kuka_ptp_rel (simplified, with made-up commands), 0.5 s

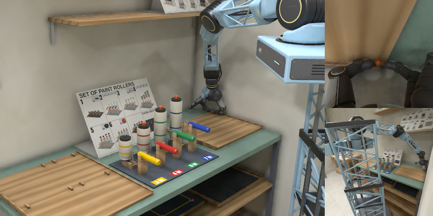R joints 62 94 -32 55 46 25 -62, 211 -872 19, -10 -31 -94, 82 -56 10, 26, tips 0 -25 158, 30 124 157, 0 24 160, -30 125 157. Torso joints 887. Base. Camera 507 1262 750, 0 -95 -32, -100 0 1

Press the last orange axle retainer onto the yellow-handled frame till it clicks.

PTP_REL {A1 0.05, A2 0.19, A3 -0.03, A4 -0.24, A5 -0.05, A6 0.04, A7 0.12}
GRIP(11.6)
SET_thumb({thumb_x 0.0, thumb_y 8.0, thumb_z 0.1})
SET_middle({middle_x 0.0, middle_y -8.9, middle_z 0.1})
